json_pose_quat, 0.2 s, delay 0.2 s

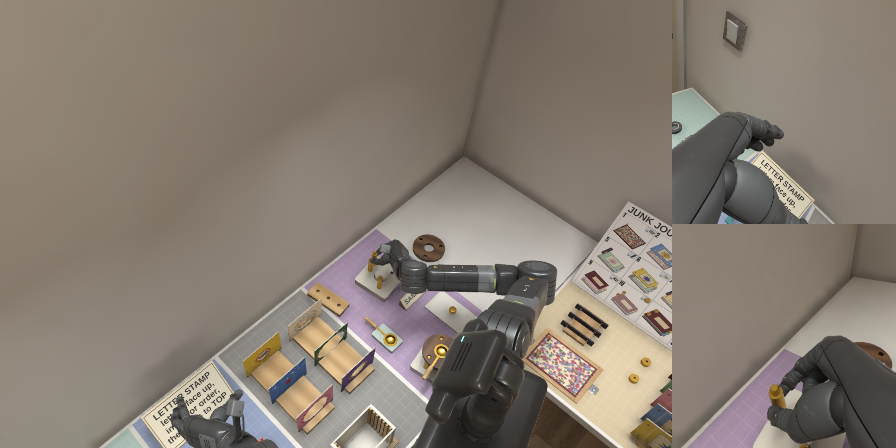R 407 -491 936, 67 4 -74, 7 -100 1, 2, tips 15 35 125, 16 59 125, 7 45 63, -10 43 56, -22 42 51. L 469 159 1199, 46 -69 -55, -79 -60 9, 96, tips 15 12 123, 21 -106 124, 4 -106 125, -13 -107 122, -28 -104 102. Base. Camera 40 435 2336, 30 -55 -78, -87 -49 1
{"right": {"position": [0.407, -0.491, 0.936], "rotation": [0.007, -0.933, -0.035, -0.359], "gripper": 0.002, "thumb": [0.015, 0.035, 0.125], "index": [0.016, 0.059, 0.125], "middle": [0.007, 0.045, 0.063], "ring": [-0.010, 0.043, 0.056], "little": [-0.022, 0.042, 0.051]}, "left": {"position": [0.469, 0.159, 1.199], "rotation": [0.246, 0.798, -0.372, 0.404], "gripper": 0.096, "thumb": [0.015, 0.012, 0.123], "index": [0.021, -0.106, 0.124], "middle": [0.004, -0.106, 0.125], "ring": [-0.013, -0.107, 0.122], "little": [-0.028, -0.104, 0.102]}, "base": [0.000, 0.000, 0.000]}

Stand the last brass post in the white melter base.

{"right": {"position": [0.362, -0.536, 0.887], "rotation": [-0.005, -0.935, -0.012, -0.354], "gripper": 0.000, "thumb": [0.017, 0.048, 0.121], "index": [0.017, 0.046, 0.121], "little": [-0.021, 0.041, 0.052]}, "left": {"position": [0.469, 0.159, 1.200]}}
